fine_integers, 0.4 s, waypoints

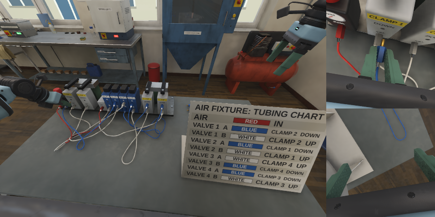R 621 -363 1189, 6 17 -98, 95 -31 0, 110. L 584 561 953, 50 -1 -86, 0 -100 1, 15. Base. Head 5 44. Camera 169 7 1369, 72 6 -69, 9 -100 0
62127,-36290,118924,-24474,-17864,-2225,11000,58441,56082,95273,30240,40,8156,1459,0,0,0,866,7679

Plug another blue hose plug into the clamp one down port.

62141,-36293,118914,-24474,-17863,-2223,11000,59235,56563,95724,30214,46,8287,0,23,2,-2,886,7663
